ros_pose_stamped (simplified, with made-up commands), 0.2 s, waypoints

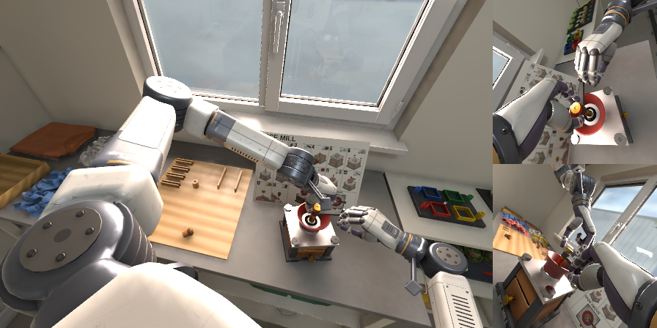R 550 67 184, 1 72 -70, 0 70 72, 2, tips 15 38 124, 21 55 126, 4 55 126, -13 56 122, -27 58 109. L 529 151 215, -1 0 -100, -90 44 1, 30, tips 15 -24 124, 24 -70 126, 6 -70 125, -10 -40 66, -21 -39 59. Base. Camera 110 57 754, 53 49 -69, 68 -74 0
right_pose: {position: {x: 0.5504, y: 0.0665, z: 0.1837}, orientation: {x: 0.001, y: 0.922, z: 0.388, w: 0.003}}
right_gripper: {position: 0.0020}
right_thumb: {thumb_x: 0.0150, thumb_y: 0.0383, thumb_z: 0.1242}
right_index: {index_x: 0.0208, index_y: 0.0551, index_z: 0.1257}
right_middle: {middle_x: 0.0043, middle_y: 0.0555, middle_z: 0.1256}
right_ring: {ring_x: -0.0128, ring_y: 0.0556, ring_z: 0.1220}
right_little: {little_x: -0.0275, little_y: 0.0580, little_z: 0.1091}
left_pose: {position: {x: 0.5289, y: 0.1510, z: 0.2150}, orientation: {x: 0.531, y: -0.848, z: -0.005, w: 0.005}}
left_gripper: {position: 0.0305}
left_thumb: {thumb_x: 0.0146, thumb_y: -0.0241, thumb_z: 0.1244}
left_index: {index_x: 0.0236, index_y: -0.0696, index_z: 0.1255}
left_middle: {middle_x: 0.0064, middle_y: -0.0696, middle_z: 0.1251}
left_ring: {ring_x: -0.0097, ring_y: -0.0399, ring_z: 0.0659}
left_little: {little_x: -0.0211, little_y: -0.0393, little_z: 0.0594}
base: {forward: 0.0000, left: 0.0000, turn_left: 0.000}

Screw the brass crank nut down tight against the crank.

right_pose: {position: {x: 0.5508, y: 0.0658, z: 0.1837}, orientation: {x: 0.001, y: 0.922, z: 0.388, w: 0.002}}
right_gripper: {position: 0.0022}
right_thumb: {thumb_x: 0.0151, thumb_y: 0.0381, thumb_z: 0.1243}
right_index: {index_x: 0.0207, index_y: 0.0551, index_z: 0.1257}
right_middle: {middle_x: 0.0044, middle_y: 0.0556, middle_z: 0.1257}
right_ring: {ring_x: -0.0128, ring_y: 0.0557, ring_z: 0.1221}
right_little: {little_x: -0.0271, little_y: 0.0584, little_z: 0.1091}
left_pose: {position: {x: 0.5314, y: 0.1512, z: 0.2159}, orientation: {x: 0.714, y: -0.701, z: -0.001, w: 0.000}}
left_gripper: {position: 0.0304}
left_thumb: {thumb_x: 0.0148, thumb_y: -0.0240, thumb_z: 0.1244}
left_index: {index_x: 0.0236, index_y: -0.0696, index_z: 0.1256}
left_middle: {middle_x: 0.0064, middle_y: -0.0698, middle_z: 0.1251}
left_ring: {ring_x: -0.0098, ring_y: -0.0404, ring_z: 0.0656}
left_little: {little_x: -0.0213, little_y: -0.0395, little_z: 0.0593}
base: {forward: 0.0000, left: -0.0001, turn_left: 0.000}
